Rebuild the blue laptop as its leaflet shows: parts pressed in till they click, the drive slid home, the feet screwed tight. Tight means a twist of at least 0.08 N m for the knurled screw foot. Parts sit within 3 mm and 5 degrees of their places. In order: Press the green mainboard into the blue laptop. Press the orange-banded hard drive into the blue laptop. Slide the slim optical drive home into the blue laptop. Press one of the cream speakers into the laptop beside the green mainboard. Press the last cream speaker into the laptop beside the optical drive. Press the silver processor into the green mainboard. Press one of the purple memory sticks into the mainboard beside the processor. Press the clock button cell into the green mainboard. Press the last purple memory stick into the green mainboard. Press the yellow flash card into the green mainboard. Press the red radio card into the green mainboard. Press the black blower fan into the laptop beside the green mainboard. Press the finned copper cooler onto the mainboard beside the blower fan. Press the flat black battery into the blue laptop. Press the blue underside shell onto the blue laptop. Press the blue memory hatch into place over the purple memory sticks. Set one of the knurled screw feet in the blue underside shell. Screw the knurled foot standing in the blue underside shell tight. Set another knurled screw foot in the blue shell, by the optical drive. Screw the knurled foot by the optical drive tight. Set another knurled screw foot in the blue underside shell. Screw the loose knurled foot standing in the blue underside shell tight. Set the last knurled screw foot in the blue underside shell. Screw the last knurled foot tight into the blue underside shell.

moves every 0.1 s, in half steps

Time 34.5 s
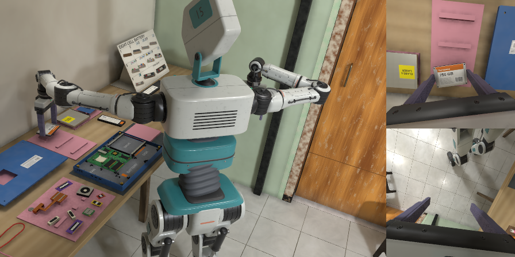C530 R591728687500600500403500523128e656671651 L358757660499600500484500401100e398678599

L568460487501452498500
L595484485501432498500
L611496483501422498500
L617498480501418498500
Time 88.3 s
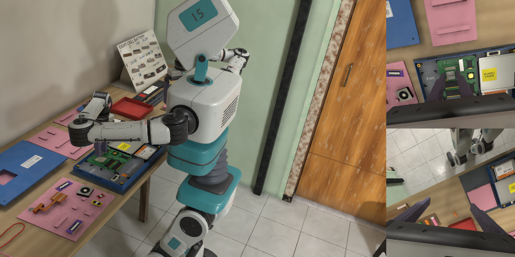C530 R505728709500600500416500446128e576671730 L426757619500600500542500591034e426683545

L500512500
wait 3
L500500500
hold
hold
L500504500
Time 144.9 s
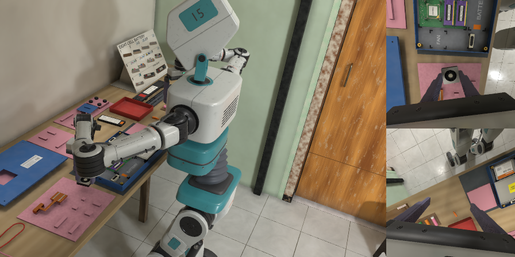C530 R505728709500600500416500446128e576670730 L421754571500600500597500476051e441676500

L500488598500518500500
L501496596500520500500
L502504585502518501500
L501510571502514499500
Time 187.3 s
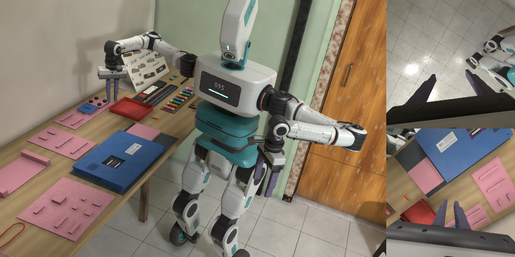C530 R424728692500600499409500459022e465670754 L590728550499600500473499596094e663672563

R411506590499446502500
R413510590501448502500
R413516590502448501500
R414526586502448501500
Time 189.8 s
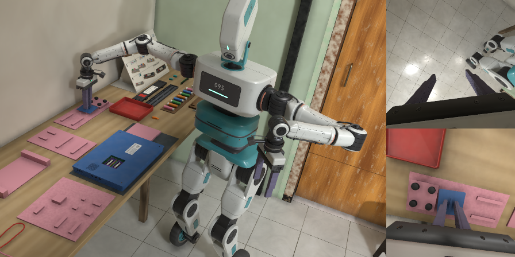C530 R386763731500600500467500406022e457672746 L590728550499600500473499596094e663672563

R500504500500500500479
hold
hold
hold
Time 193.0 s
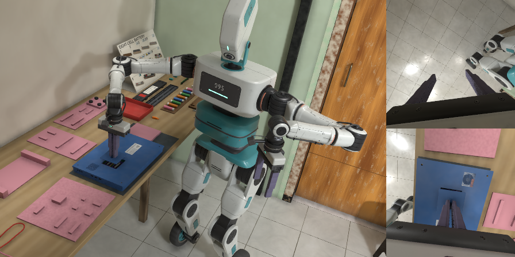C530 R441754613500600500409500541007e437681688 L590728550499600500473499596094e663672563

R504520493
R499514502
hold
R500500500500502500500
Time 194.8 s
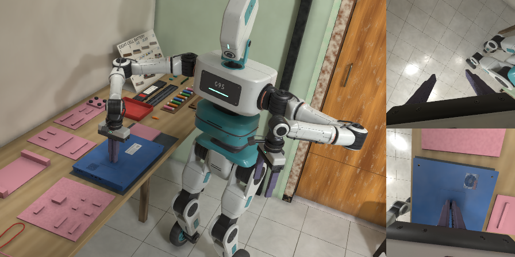C530 R441760612500600500409500541007e438682686 L590728550499600500473499596094e664671563

hold
hold
R498500499
R498500499
hold
hold
R500500500500500500500
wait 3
R500500500500500500514
R500500500500500500510
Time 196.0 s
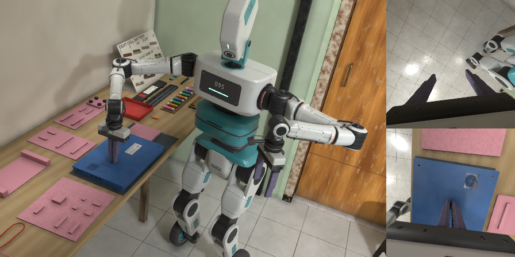C530 R441760612500600500409500541007e438682686 L590728550499600500473499596094e664671563

hold
hold
R500496500
R498484499
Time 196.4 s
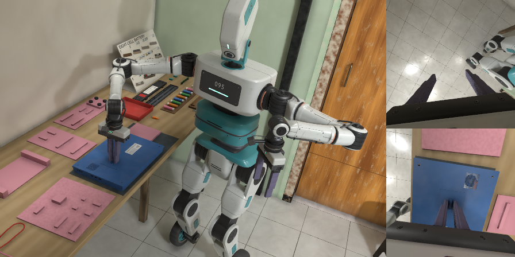C530 R441760612500600500409500541017e438682686 L590728550499600500473499596094e664671563

R496472505500498500515
R491466526500490500500
R483466553500482500500
R473478582500472500500
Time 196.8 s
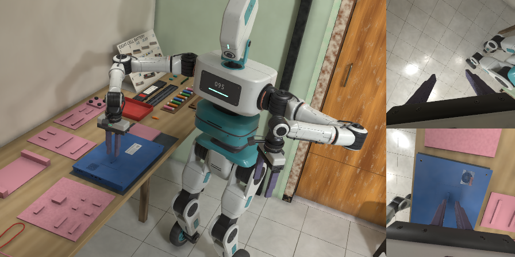C530 R439753618500600500406500534032e437679693 L590728550499600500473499596094e664671563

R468492603502464501500
R464500615502462501500
R464500617501462498500
R464500615501460498500
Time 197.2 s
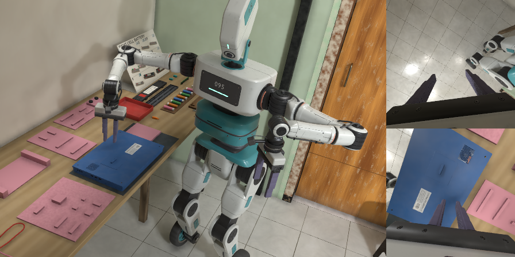C530 R432752642500600500400500507032e440677717 L590728550499600501473499596094e664671563

R464502615501460498500
R464502617502460501500
R462500616502460501500
R462500616502460501500
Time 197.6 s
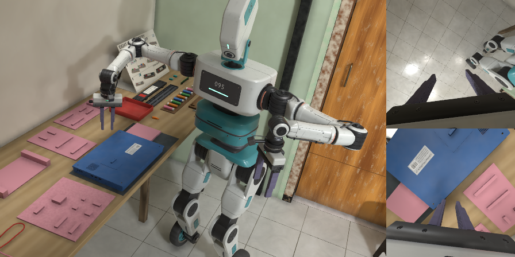C530 R424752668500600500403500477032e450673737 L590728550499600500473499596094e664671563

R462500616500460500500
R464500617500460500500e553484562
R464500615502460501500e550490551
R463500614502460501500e543492539
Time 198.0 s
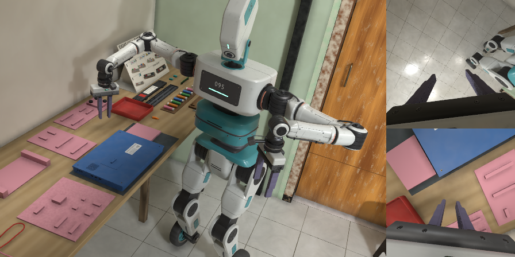C530 R416752693500600499414499449032e462669751 L590728550499600500473499596094e664671563

R462500616501458498500e540492534
R464500617501458498500
R464500615502460501500
R466500611501462502500
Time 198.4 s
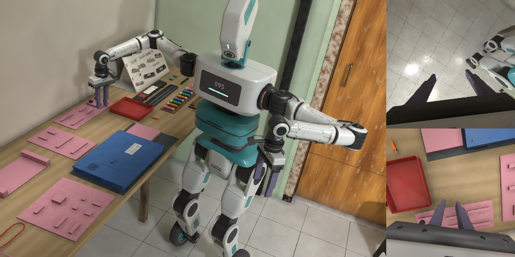C530 R408752719501600499434500425032e470667757 L590728550499600500473499596094e664671563

R468500603501464502500
R471504592502468501500e509508506
R475510576502472501500e498508499
R481520555502480501500e495504496
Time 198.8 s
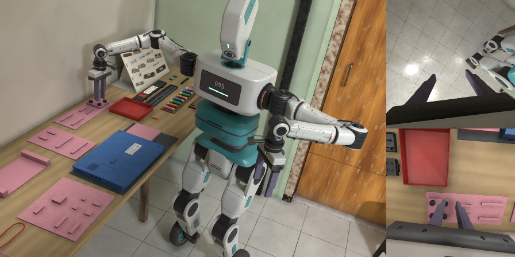C530 R402753739500600499453499412032e472668759 L590728550499600500473499596094e664671563

R488528536502488501500
R494526515
R499520504
R502510501
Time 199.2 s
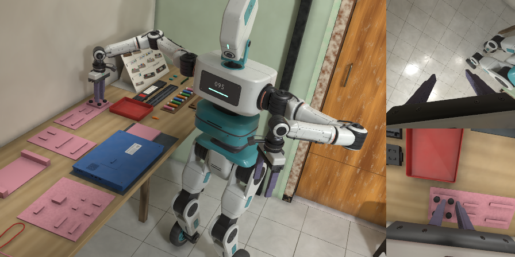C530 R400758744500600500458500409032e471669758 L590728550499600500473499596094e664671563

hold
R500500500
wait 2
R498506499500498500500
R499512498
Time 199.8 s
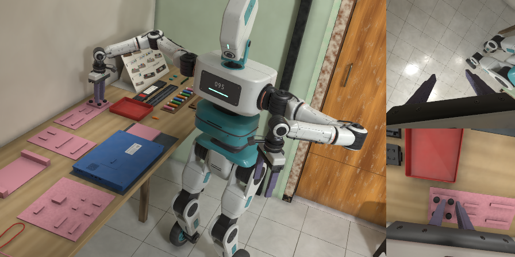C530 R400759744500600500459500409032e470669758 L590728550499600500473499596094e664671563

R499518498
R500518500
R500516500
R500512500
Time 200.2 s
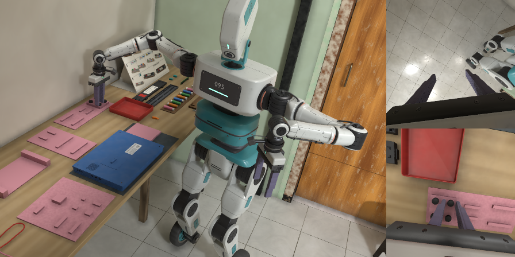C530 R400763743500600500459500409032e469669757 L590728550499600500473499596094e664671563

R500508500
R500504500500500500478
R500502500
hold
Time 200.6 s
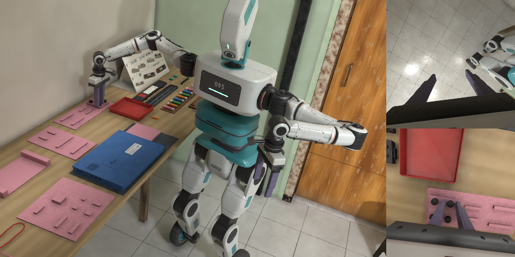C530 R400764743500600500459500409032e469669756 L590728550499600500473499596094e664671563

hold
hold
hold
R500496500
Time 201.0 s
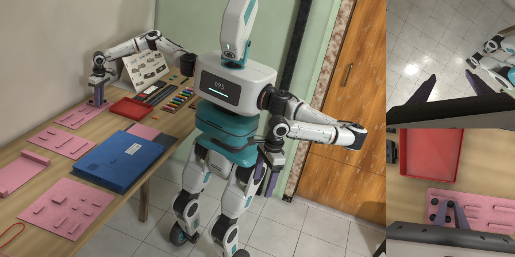C530 R400764743500600500459500409021e469669756 L590728550499600500473499596094e664671563

R500482500
R501466498
R501448488500496500500
R501440467500492500500
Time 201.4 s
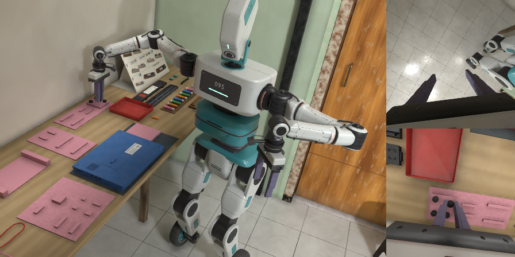C530 R400755741500600500461500408021e471668758 L590728550499600500473499596094e664671563

R503458428500484500500e493504496
R504482393501476498500
R503494374501472498500
R504500372500470500500
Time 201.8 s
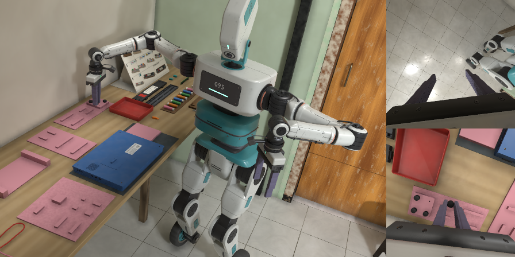C530 R401751718500600501478501402021e466669754 L590728550499600500473499596094e664671563

R504500372498470499500
R506500373498472499500
R506500373498472499500
R506500373498470499500
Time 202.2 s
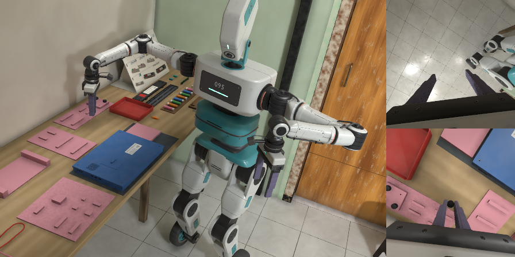C530 R402751690500600500500500400021e455671744 L590728550499600500473499596094e664671563

R504500372500470500500
R504500372499472502500
R504500372498472501500e451512414
R504500372498470499500e457506407
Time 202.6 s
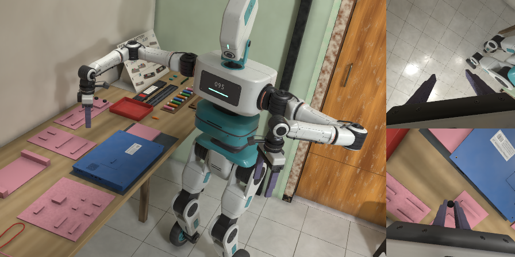C530 R403751662500600500522500403021e444675727 L590728550499600500473499596094e664671563

R503500374500470500500
R505500375499472502500
R506500373498472501500
R504500372498472501500
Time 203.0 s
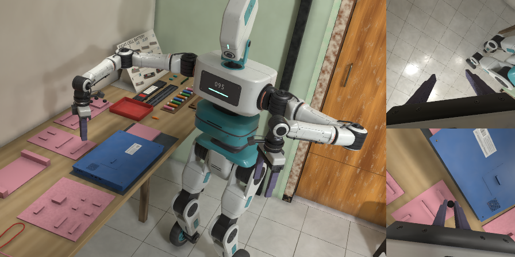C530 R404751634501600500543500410021e437677704 L590728550499600500473499596094e664671563

R503500376499472502500
R503500383499472502500
R504500395498476501500
R502500409498480501500
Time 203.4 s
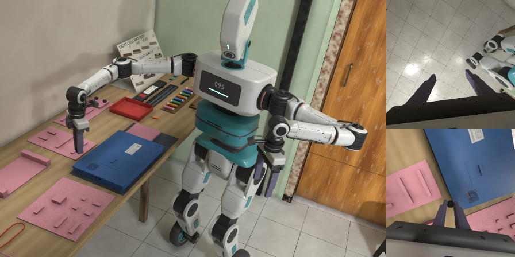C530 R405751610501600500560499420021e438678678 L590728550499600500473499596094e664671563

R501502428499484502500
R501504444499488502500
R498512468499492502500
R498518491
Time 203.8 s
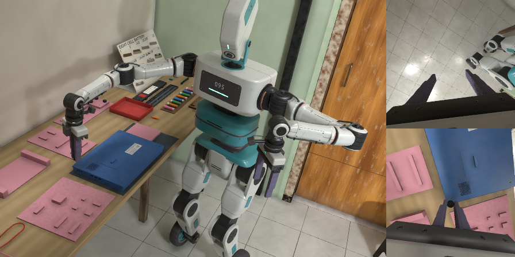C530 R405753599500600500566500425021e443679664 L590728550499600500473499596094e664671563

R499514502
hold
R500500500
hold
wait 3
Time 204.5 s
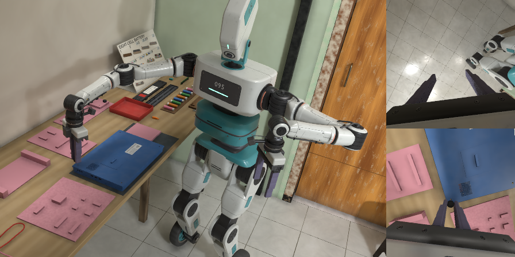C530 R405754600500600500566500425021e443680664 L590728550499600500473499596094e664671563

R503504503
R509506506
R507510506
R502512501
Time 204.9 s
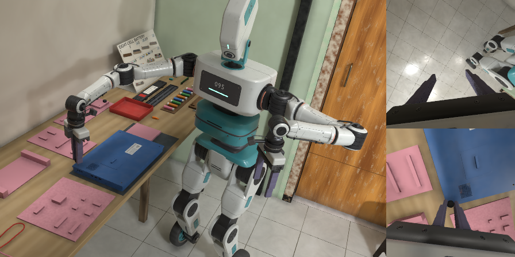C530 R406756601500600500566500425021e442680666 L590728550499600500473499596094e664671563

R500512500
R500510500
R500510500
R500510500
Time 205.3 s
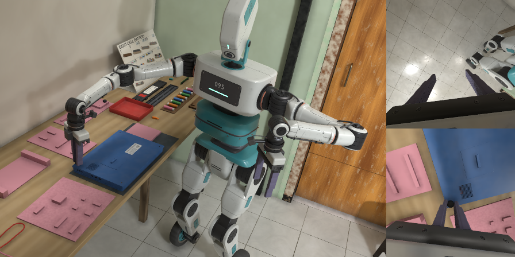C530 R406758601500600500566500425021e443681665 L590728550499600500473499596094e664671563

R500510500
R500510500
hold
hold
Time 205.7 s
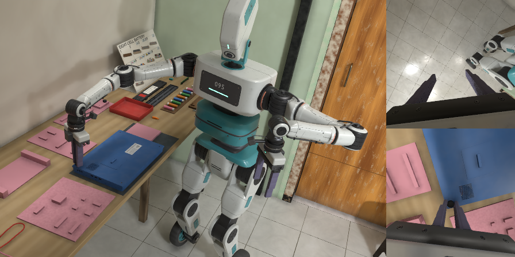C530 R406759601500600500566500425021e443682665 L590728550499600500473499596094e664671563

R498502499500544500500
R498502499500588500500
R498502499500604500500
R498502499500606500500
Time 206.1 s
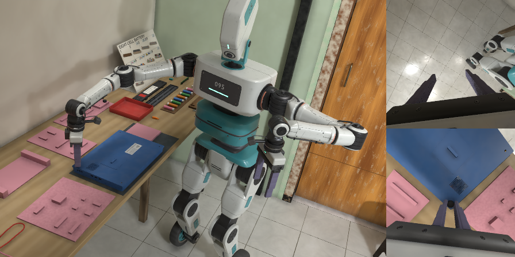C530 R406759601500600500510500401021e443682665 L590728550499600500473499596094e664671563

R498502499499606502500
R498502499499606502500
R498502499500606500500
R498502499500606500500
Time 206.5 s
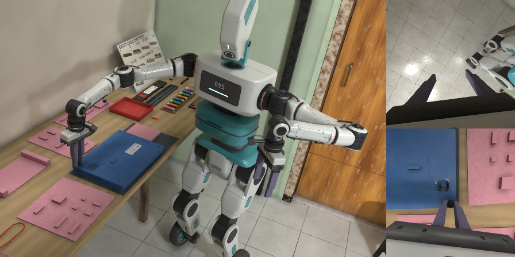C530 R406759601500600500435500424021e443683665 L590728550499600500473499596094e664671563

R498502499500604500500
R498502499500604500500
R498500499500606500500
R498500499500606500500
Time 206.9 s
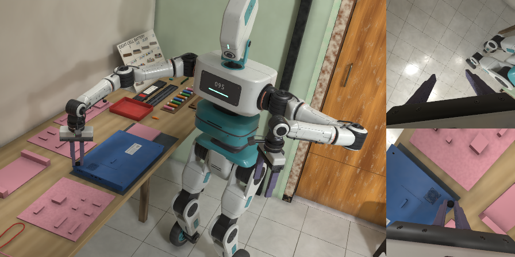C530 R406759601500600500400500493021e443683665 L590728550499600500473499596094e664671563

R500500500500604500500
R500500500500604500500
R500500500500606500500
R500500500500606500500e499492502
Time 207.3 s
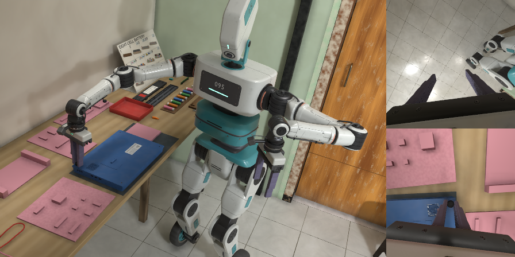C530 R406759601500600500425500566021e443683665 L590728550499600500473499596094e664671563

R500500500500604500500
R500500500500604500500
R500500500500604500500
R500500500500604500500
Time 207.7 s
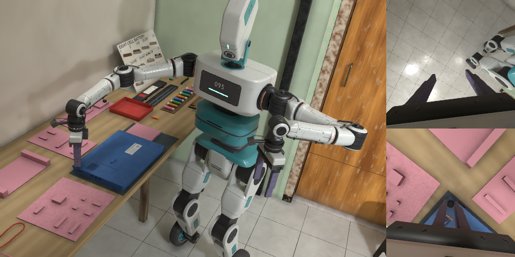C530 R406759601500600500494500600021e443682665 L590728550499600500473499596094e664671563

R500500500500606500500
R500500500500606500500
R500500500500604500500
R500500500500604500500
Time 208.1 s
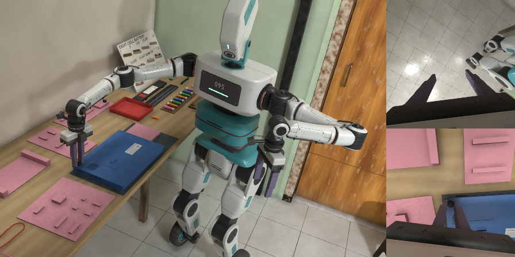C530 R406759601500600500568500574021e443683665 L590728550499600500473499596094e664671563

R500500500500604500500
R500500500500606500500
R500500500500606500500
R500500500500598500500
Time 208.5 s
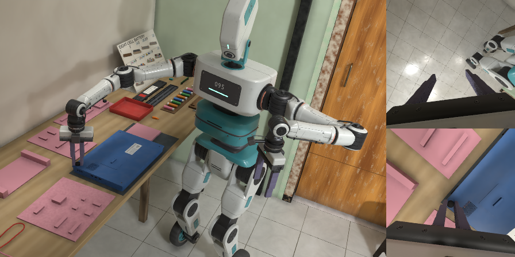C530 R406759601500600500600500504021e443683665 L590728550499600500473499596094e664671563

R500500500500560500500
R500500500500520500500
R498500499500504500500
hold
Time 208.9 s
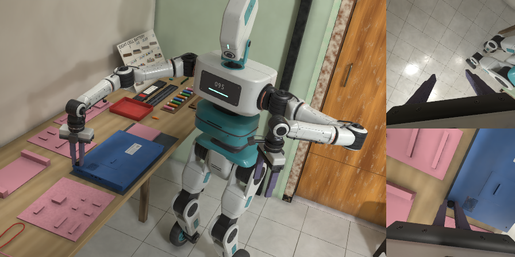C530 R406759601500600500599500485021e443683665 L590728550499600500473499596094e664671563

hold
R500500500500500500514
R500500500500500500508
hold
hold
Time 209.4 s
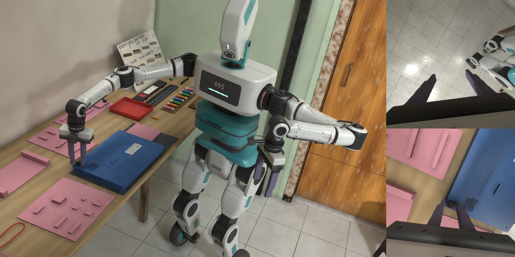C530 R406759601500600500599500485035e443683665 L590728550499600500473499596094e664671563

hold
hold
R500500500500492500500
R500500500500454500500
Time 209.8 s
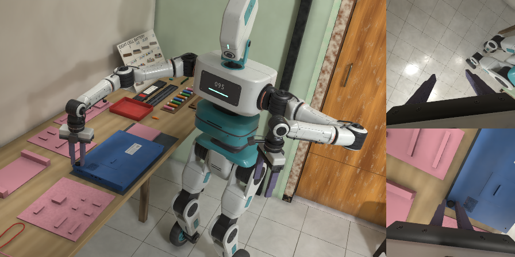C530 R406759601500600500600500492029e443683665 L590728550499600500473499596094e664671563

R500500500500412500500
R500500500500394500500
R500500500500390500500
R501500498500390500500
